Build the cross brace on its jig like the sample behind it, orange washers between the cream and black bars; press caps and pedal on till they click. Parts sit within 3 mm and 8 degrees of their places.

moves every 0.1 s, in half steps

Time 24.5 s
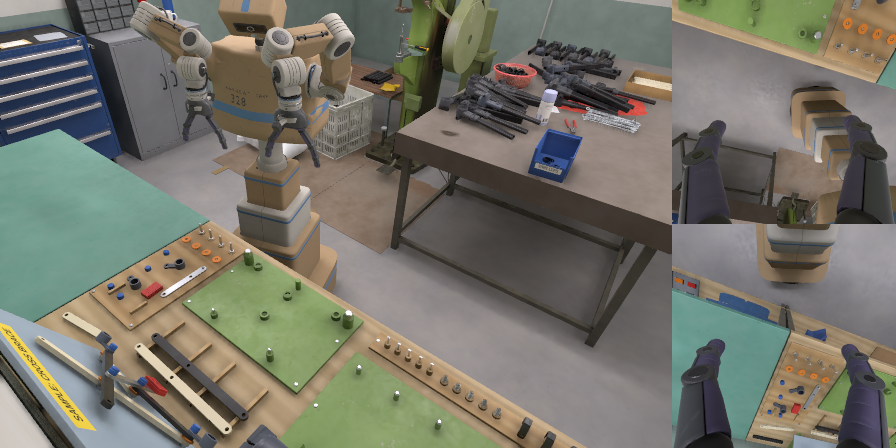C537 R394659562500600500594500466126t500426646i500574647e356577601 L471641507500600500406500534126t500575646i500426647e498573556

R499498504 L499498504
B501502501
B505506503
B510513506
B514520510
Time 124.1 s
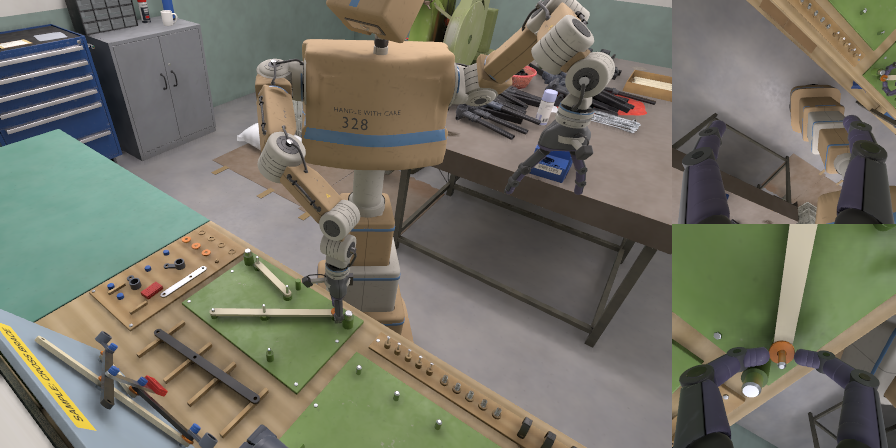C537 R504716434500600500487500599026t500476630i500519630e469616464 L610614432500600500400500497126t500575646i500426647e615544489

Rt500494500
hold
Ri500503500
R497492503
R497482503t500501500
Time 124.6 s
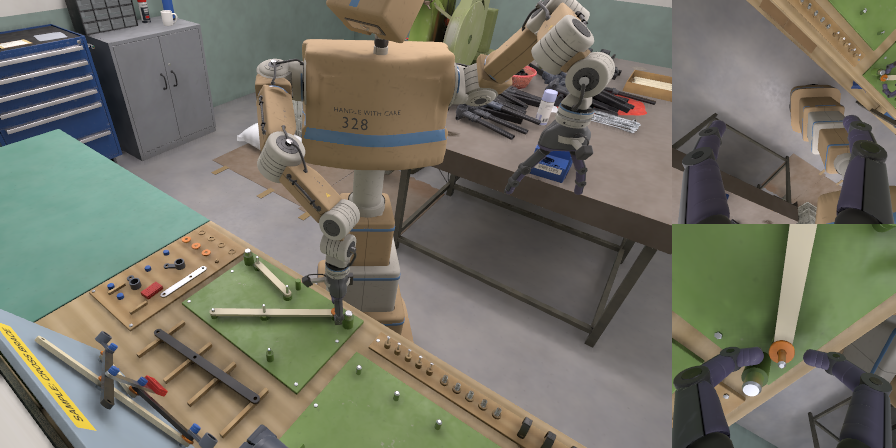C537 R504715434500600500487500599039t500471630i500527631e469616464 L610614432500600500400500497126t500575646i500426647e615544489

R488468508
R471458519e455466487
R448456532
R424466547500500500500
R411478554
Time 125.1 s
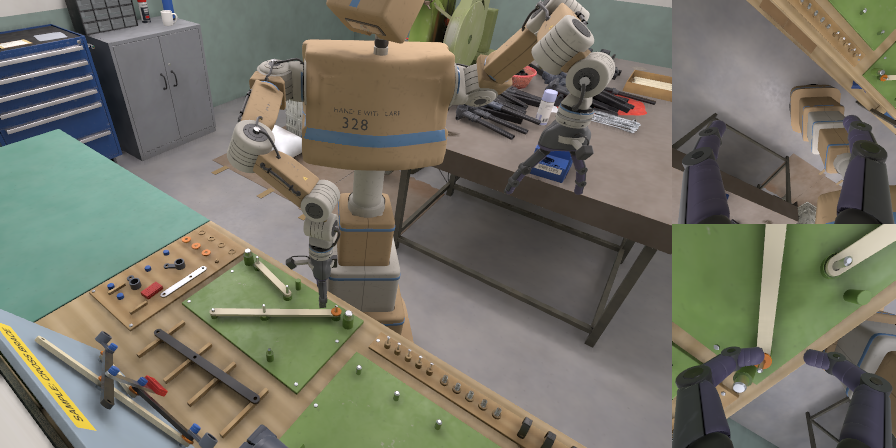C537 R491706441500600499488501599039t500472630i500527631e452609462 L610614432500600500400500497126t500575646i500426647e615544489

R406488558
R406494558
R406496558
R405498559
R406498558
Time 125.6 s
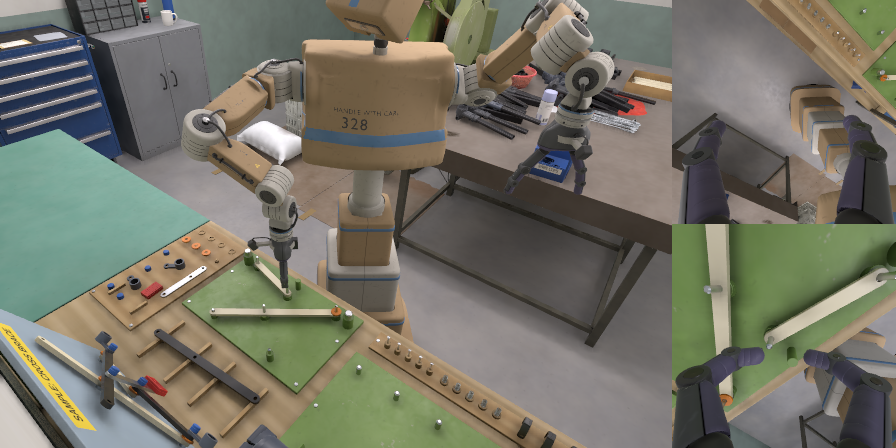C537 R466705456501600499488501599039t500472630i500527631e425607470 L610614432500600500400500497126t500575646i500426647e615545489

R408498557e419488551
R405498559
R405498559
R406498558
R409496555
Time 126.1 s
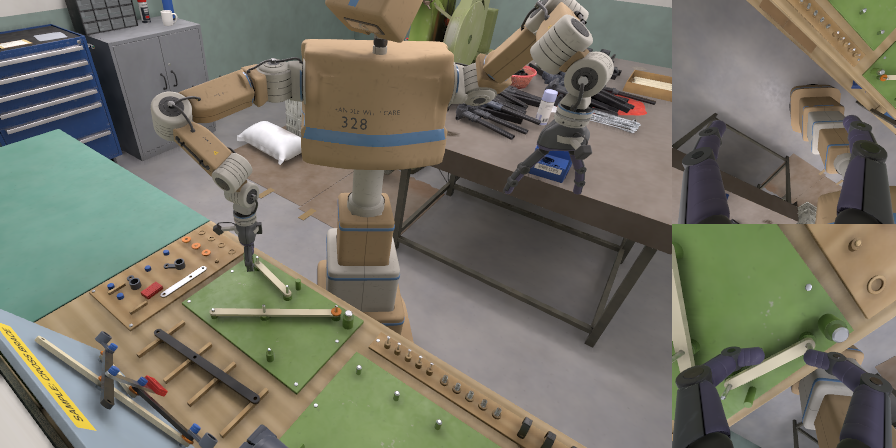C537 R440705471501600500487500599039t500472630i500527631e402604488 L609614432500600500400500497126t500575646i500426647e615544489

R406498558
R408498557
R409500555
R411504557
R411510557499500501500
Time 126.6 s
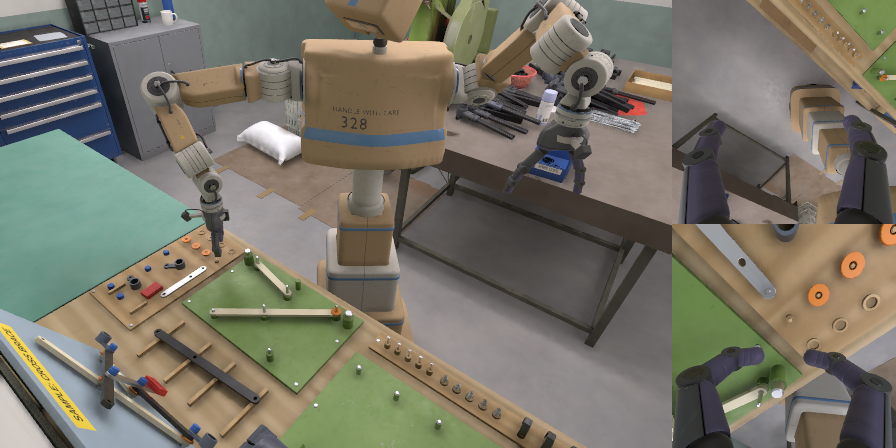C537 R415706486501600500488500599039t500472630i500527631e388602516 L609614432500600500400500497126t500575646i500426647e615544489

R421518550
R432526542
R455528528
R478524515
R493516507
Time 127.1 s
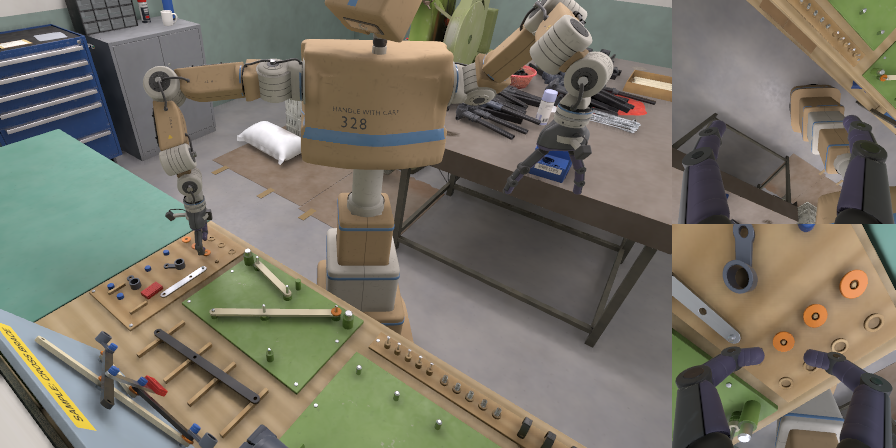C537 R401714494500600500487500599039t500472630i500527631e386602528 L609614432500600500400500497126t500575646i500426647e615545489

hold
hold
hold
hold
hold
R507496502
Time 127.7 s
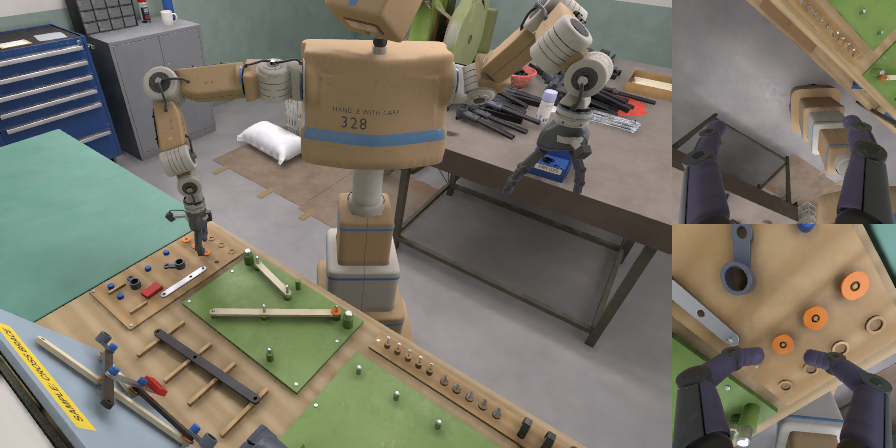C537 R401714494500600499488501599039t500472630i500527631e386602527 L609614432500600500400500497126t500575646i500426647e615545489

hold
hold
hold
R503508503
R501518504501500501500
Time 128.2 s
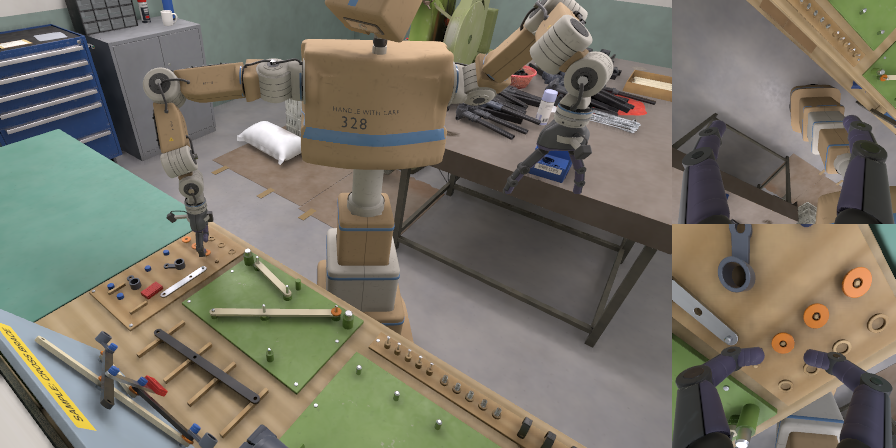C537 R402716494500600500487500599039t500472630i500527631e386602526 L609614432500600500400500497126t500575646i500426647e615545489

R503522503
R501520501
R503516503
R501510501
hold
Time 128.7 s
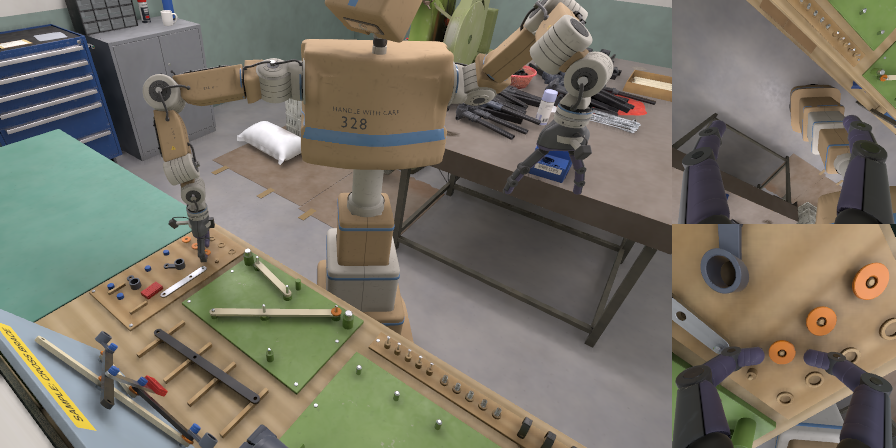C537 R402721494500600500487500599039t500472630i500527631e387604522 L609614432500600500400500497126t500575646i500426647e615545489

R501498501
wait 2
Rt500505500i500495500
hold
Rt500504500i500495500
Rt500502500i500495500
